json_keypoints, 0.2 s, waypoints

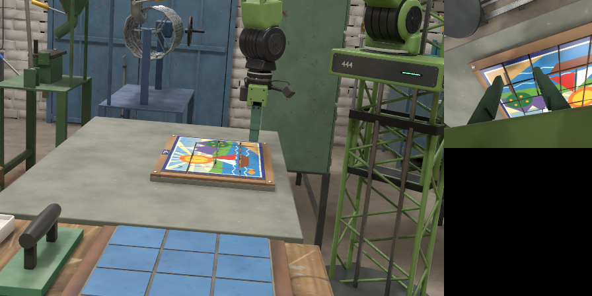R 603 -73 43, 0 0 -100, 81 59 0, 60. Base. Camera 1869 878 391, -75 -62 -24, -65 75 8
{"arm": {"points": [603.3, -73.7, 163.2, 570.7, -96.9, 43.2, 635.5, -50.0, 43.2]}, "base": [0.0, 0.0, 0.000]}

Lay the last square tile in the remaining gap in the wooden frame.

{"arm": {"points": [590.9, -72.0, 206.6, 553.1, -85.5, 86.6, 628.1, -57.8, 86.6]}, "base": [0.1, 0.0, 0.000]}
